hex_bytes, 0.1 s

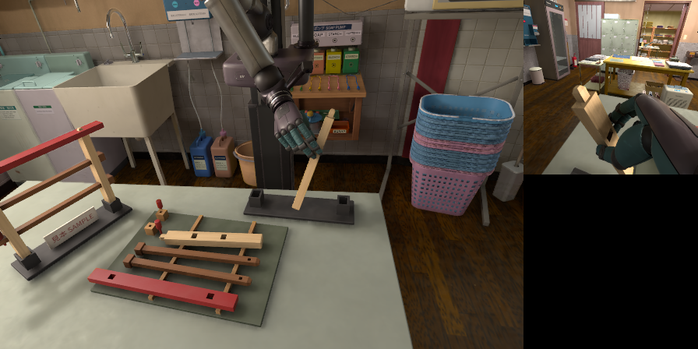R 99 381 668, 54 77 -34, -21 -27 -94, 25, tips 17 25 125, 22 65 126, 4 65 126, -10 40 66, -21 39 60. Base. Camera 590, -4 55 83, 100 8 0

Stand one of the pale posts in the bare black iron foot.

89E7DF84A87C8C787BE61800800800800800800800800800800800800800800800800800800
